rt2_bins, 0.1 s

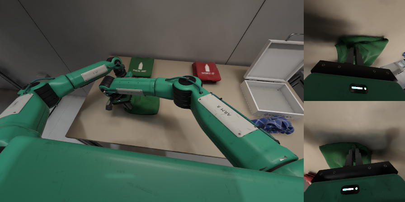R 491 205 847, 1 -34 -94, -6 94 -34, 7. L 631 217 849, -15 -44 -89, 10 -90 43, 6. Base. Head 8 55. Camera 128 13 1475, 56 8 -82, 14 -99 0

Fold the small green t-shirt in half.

0 128 128 128 128 128 128 236 128 128 128 128 128 128 238 128 128 128 128 128
